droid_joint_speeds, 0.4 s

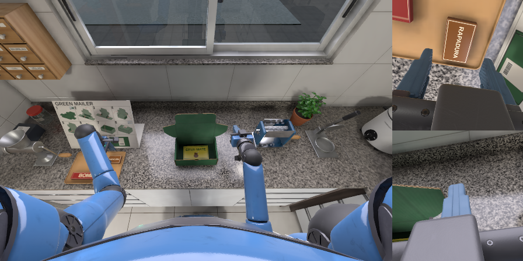R joints 2 -13 119 10 -38 -10, 556 -210 204, 92 7 -37, 7 -100 -1, 0. L joints 33 19 84 0 -103 57, 474 471 79, 0 -1 -100, 100 0 0, 67. Torso joints 836. Base. Head -1 56. Camera 102 0 850, 57 -1 -82, -1 -100 0

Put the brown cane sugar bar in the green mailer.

[-0.01, 0.00, 0.00, -0.02, 0.00, 0.02, 1.00, 0.02, 0.02, -0.06, 0.00, 0.05, -0.02, 0.29, 0.000, 0.000, 0.000, 0.000, 0.00, 0.00]
